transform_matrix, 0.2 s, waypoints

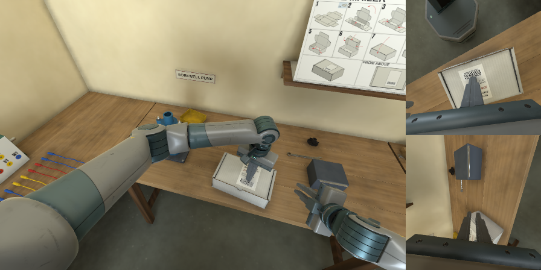R 504 -286 132, 77 8 -63, -64 20 -75, 14. L 557 -117 91, 0 0 -100, 46 89 0, 0. Base. Camera 136 9 728, 70 10 -71, 15 -99 0
right matrix: -0.064 -0.636 0.769 0.504 -0.976 0.200 0.084 -0.286 -0.207 -0.745 -0.634 0.132; gripper: 0.014
left matrix: -0.888 0.459 0.000 0.557 0.459 0.888 0.000 -0.117 0.000 -0.001 -1.000 0.091; gripper: 0.000
base: 0.000 0.000 0.000

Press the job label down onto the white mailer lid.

right matrix: -0.064 -0.635 0.770 0.503 -0.976 0.200 0.084 -0.286 -0.207 -0.746 -0.633 0.132
left matrix: -0.888 0.459 -0.002 0.532 0.459 0.888 -0.001 -0.110 0.001 -0.001 -1.000 0.088
